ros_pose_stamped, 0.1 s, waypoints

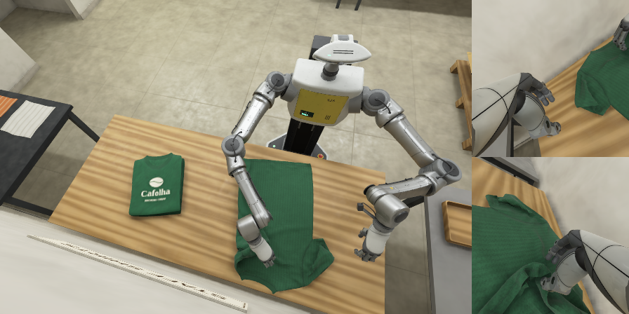R 823 -95 57, 0 -1 -100, 61 79 -1, 38, tips 14 24 134, 25 78 135, 6 78 135, -11 79 131. L 702 257 202, -9 0 -100, -100 -2 9, 45, tips 14 -20 134, 25 -81 135, 6 -82 135, -12 -82 131. Base. Camera 939 -128 1220, -42 -18 -89, -28 96 -6
right_pose: {position: {x: 0.8233, y: -0.0947, z: 0.0571}, orientation: {x: -0.321, y: -0.947, z: 0.003, w: 0.000}}
right_gripper: {position: 0.0384}
right_thumb: {thumb_x: 0.0141, thumb_y: 0.0235, thumb_z: 0.1340}
right_index: {index_x: 0.0248, index_y: 0.0780, index_z: 0.1353}
right_middle: {middle_x: 0.0063, middle_y: 0.0783, middle_z: 0.1350}
right_ring: {ring_x: -0.0114, ring_y: 0.0792, ring_z: 0.1310}
left_pose: {position: {x: 0.7021, y: 0.2567, z: 0.2021}, orientation: {x: 0.712, y: -0.701, z: -0.032, w: 0.032}}
left_gripper: {position: 0.0452}
left_thumb: {thumb_x: 0.0136, thumb_y: -0.0200, thumb_z: 0.1341}
left_index: {index_x: 0.0249, index_y: -0.0813, index_z: 0.1353}
left_middle: {middle_x: 0.0065, middle_y: -0.0817, middle_z: 0.1353}
left_ring: {ring_x: -0.0116, ring_y: -0.0820, ring_z: 0.1310}
base: {forward: 0.0000, left: 0.0000, turn_left: 0.000}

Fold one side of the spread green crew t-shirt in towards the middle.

right_pose: {position: {x: 0.8235, y: -0.0942, z: 0.0389}, orientation: {x: -0.322, y: -0.947, z: 0.003, w: -0.002}}
right_gripper: {position: 0.0391}
right_thumb: {thumb_x: 0.0141, thumb_y: 0.0229, thumb_z: 0.1341}
right_index: {index_x: 0.0247, index_y: 0.0782, index_z: 0.1357}
right_middle: {middle_x: 0.0063, middle_y: 0.0776, middle_z: 0.1350}
right_ring: {ring_x: -0.0114, ring_y: 0.0791, ring_z: 0.1311}
left_pose: {position: {x: 0.7020, y: 0.2568, z: 0.2023}, orientation: {x: 0.709, y: -0.704, z: -0.031, w: 0.032}}
left_gripper: {position: 0.0450}
left_thumb: {thumb_x: 0.0134, thumb_y: -0.0202, thumb_z: 0.1341}
left_middle: {middle_x: 0.0067, middle_y: -0.0823, middle_z: 0.1347}
base: {forward: 0.0003, left: 0.0000, turn_left: 0.000}
